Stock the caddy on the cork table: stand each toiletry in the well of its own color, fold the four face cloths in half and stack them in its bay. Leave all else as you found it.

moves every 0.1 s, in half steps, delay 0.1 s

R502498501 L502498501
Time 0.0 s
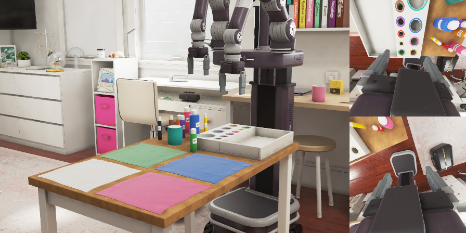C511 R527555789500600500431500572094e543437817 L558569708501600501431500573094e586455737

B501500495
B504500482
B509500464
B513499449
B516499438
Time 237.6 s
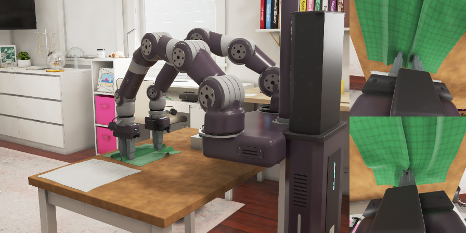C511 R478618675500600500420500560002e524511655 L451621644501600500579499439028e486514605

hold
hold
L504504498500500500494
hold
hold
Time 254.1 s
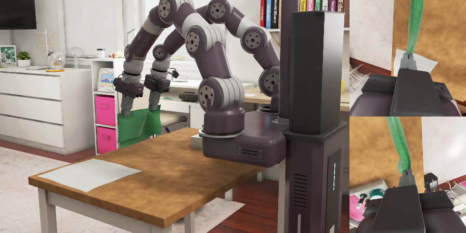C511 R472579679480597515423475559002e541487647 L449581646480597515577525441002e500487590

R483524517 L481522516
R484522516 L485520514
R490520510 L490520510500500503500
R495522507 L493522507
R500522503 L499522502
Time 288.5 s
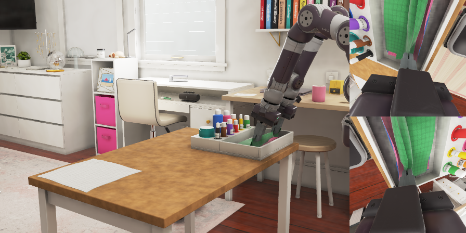C511 R599606687475594523424466556002e647495662 L575608654473594520575534443003e612496610

R509516491497500505500 L509516494
R509514494496500502500 L508514496
R507510497496500502500 L506510495
R504508498 L505508496
hold
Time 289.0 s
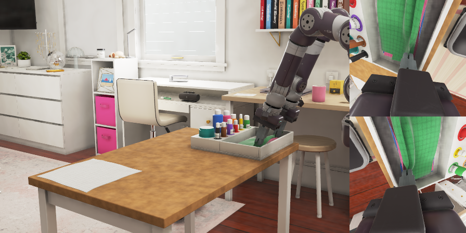C511 R600609686473594520425466557002e648496663 L576611653473594520575534443003e612499610

hold
hold
R501500498 L500500500
R500498500 L498498499
R499494502503500500500 L497494500
R496492502504500498500 L496490502
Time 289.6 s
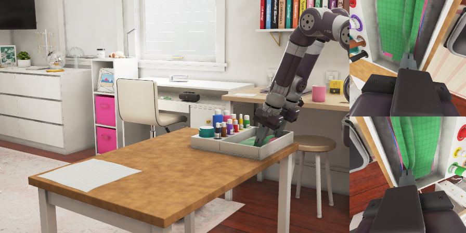C511 R600608686473594521425466556002e648496663 L576610653473594520575534443003e612498610

R492486504502500497500 L492486504500500497500
R491482506502500497500 L489482505
R489480509503500495500 L488480506
R489478509503500495500 L490478507498500499500
R487476508503502495500 L490476507
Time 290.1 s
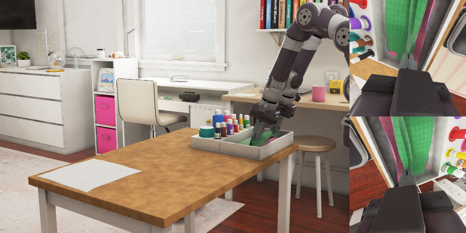C511 R597604688477595523424468556002e646493663 L573605655474595520575533443003e610494611

R487476508503500495500 L487476508
R486476510503500495500 L486476510500500497500
R485478511503500495500 L486478510
R484480513505500496500 L485478511498500499500
R485480511505500496500 L485478511
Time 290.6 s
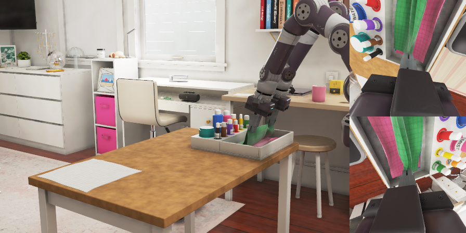C511 R594597691481595526422470555002e645490662 L569599658476595519576530443003e609490612

R485478511503500495500 L485478511498500499500
R484478513503500495500 L485480511
R485480514503500495500 L484480513
R485482514503500495500 L482480512498500499500
R484482513503502495500 L482480512
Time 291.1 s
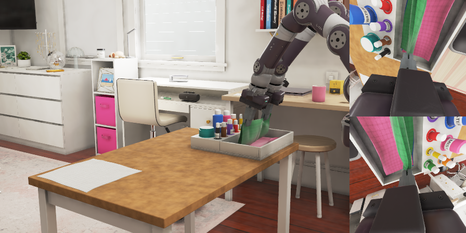C511 R589591694485595529421472554002e644490662 L565593661477596518576529442003e608489611

R485482511 L485482511
R486484510501500498500 L487484511501500498500
R487486511 L489486509
R487488511 L487488511
R487488511 L486488510
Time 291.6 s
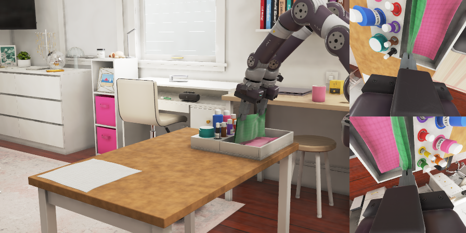C511 R585587697488595530421473554002e643491663 L561589664479596518577528442003e606489611

R486490510501500498500 L486488510498500499500
R486490510 L486490510
R486490510 L486490510
R487490511 L487490511
R487490511 L487488511
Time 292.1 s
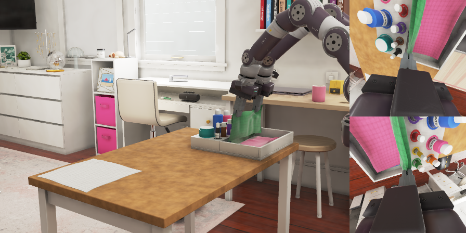C511 R581584700489595530421473555002e641492664 L557585667479596517577526442003e605491612

R487490511500500500500 L487488511
R487490511 L488492506
R491492509 L491492506
R494494505500500500500 L494494505500498500500
hold
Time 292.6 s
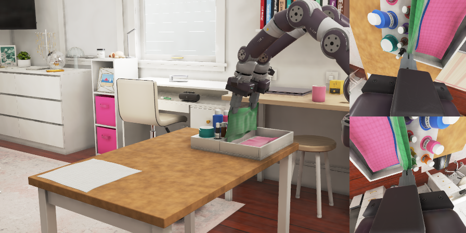C511 R578581703489595530420474555002e640494666 L553582670479596517577527442003e603492613

R500500500 L500500500
hold
hold
hold
hold
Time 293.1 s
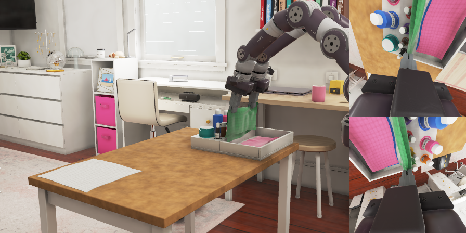C511 R577581703489595530420474555002e640494666 L553582670479596517577526442003e603492614

hold
hold
hold
hold
hold
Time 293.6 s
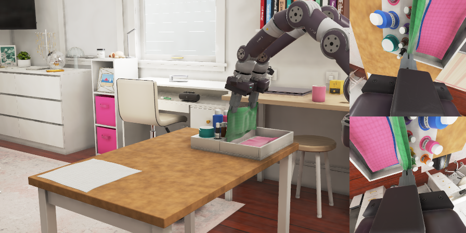C511 R577581703489595530420474555002e640494666 L553582670479596516577526442003e603492614

hold
hold
R501502498 L501504498
R501504498 L503506500498500499500
R504508498 L504510498
R505512496498500499500 L505512496
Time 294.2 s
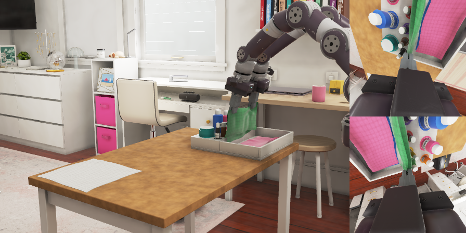C511 R578582703489595530420474555002e640494666 L553583670480597516577525442003e603493614

R505516496 L505516496499502502500
R505518496 L506516495
R506518495 L505518496
R506518495 L505518496
R506518495 L505518496
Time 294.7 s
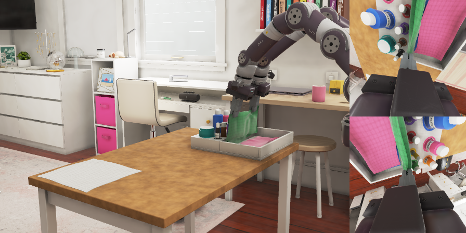C511 R579586702490595529420475555002e639495666 L554588669480597515577526441003e602494615

R505518496 L505518496
R506518495 L506518495
R509518494 L507516493
R511514491 L510514493
R513512489 L514512490
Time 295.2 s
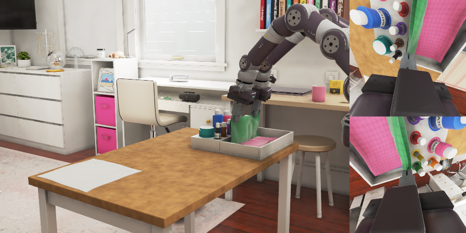C511 R580590701490595529420475555002e638496666 L556592668479597515577526441003e602495615

R515512489 L515512489
R514512490500500503500 L514512488502500501500
R515512489 L514512488
R515510489 L515512489
R515510489 L515512489
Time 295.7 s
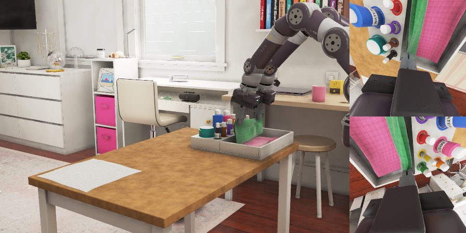C511 R584593698489595529421474555002e640495665 L559595665479596516577527442003e604494614

R514512488502500501500 L515512489
R515514489 L514512490502500501500
R515512489500500503500 L515512489
R515512489 L515512489500500503500
R515512489499498502500 L514512490
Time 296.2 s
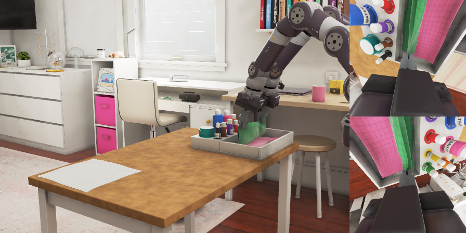C511 R587596696487595530421472555002e641494663 L563598662478596517577528442003e605493614

R514512490 L513512492
R510510493500500503500 L511510491502500501500
R507508493 L507508493
L505506496
R504502498 L504504498
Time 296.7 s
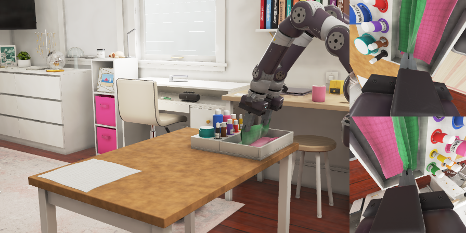C511 R589598694486595529421471554002e641494663 L565600661477596517576529442003e606493614

hold
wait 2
R501502498 L502502497
R504504498 L505504496
R507508493499500502500 L507506493
R511510491 L511508491502500501500
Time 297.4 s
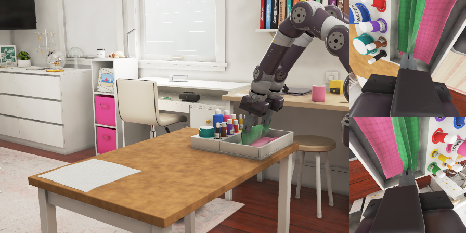C511 R590598694486595529421471554002e641494663 L566600660477596517576529442003e606493614

R514510490499500504500 L514512490
R515512489 L515512489
R515514489498500503500 L516514487500500503500
R515516489498500503500 L516514487
R515514489499500504500 L515514489502500501500
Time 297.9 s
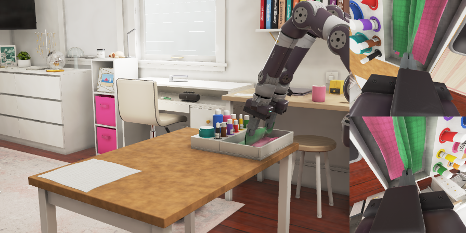C511 R593601691483595528422470555002e642493662 L569603657476595518576530442003e607493613

R515514489499500504500 L515514489502500501500
R514514488498500506500 L515514489502500504500
R513514489497500508500 L517514490
R511514491497498505500 L516514492502500501500
R511514491497498505500 L514514490502500501500
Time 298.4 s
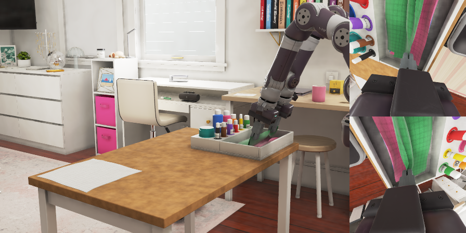C511 R596605688478594526423467555002e644494662 L573606655474595520575533443003e610494612

R511512491497500505500 L511514491
R511510491497500505500 L511512491502500501500
R511512491497500505500 L513510492
R511514491497500505500 L513512492
R509512491495500504500 L513512492
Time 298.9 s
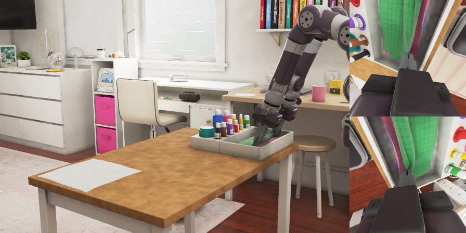C511 R599608686474594523424466556002e647496662 L576609653473594521575534443003e612497610

R507510493 L510510493
R506508495499500502500 L507508493
R505504496499500502500 L506506495
R504504498499500502500
hold
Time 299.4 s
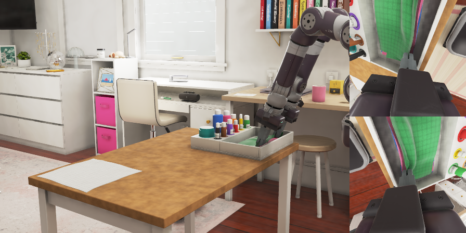C511 R600609685473594520425466557002e647496662 L577611652473594521575534443003e613498609

hold
hold
R501500498500500500514 L501502498502500501513
hold
hold
hold
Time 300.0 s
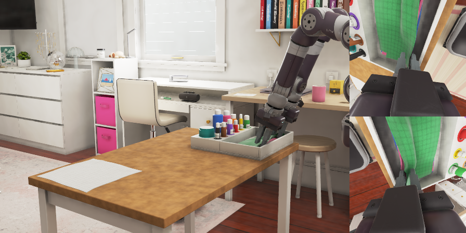C511 R600609685473594520425466557016e647496663 L577611652473594521575534443016e613498609

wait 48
R505502496 L504500498
R509500494
R511498491 L506496495
R514496490 L509494494497500500500
R514492490 L509490494
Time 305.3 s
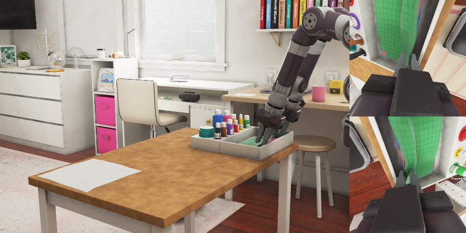C511 R601609684473594520425466557016e649496662 L578610651473594521575534443016e614498608

R511490491 L509488494
R509488491 L509488494
R510488493 L510488493500500497500
R509486494 L507488493
R509488494498502499500 L507490493
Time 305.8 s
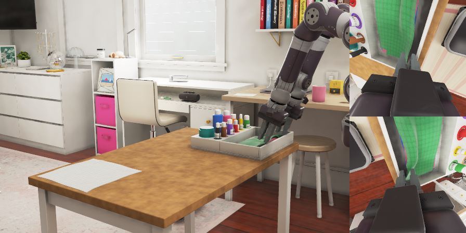C511 R604605683473594520425466557016e652493660 L580606650474594520575533443016e615494607

R506486495498502496500 L506488495498500499500
R505486496498500496500 L506488495497500498500
R501484498496500495500 L503484500496500495500
R499484502495500494500e492482504 L500484500495500494500e486470517
R495484507496500492500 L493484503493500493500
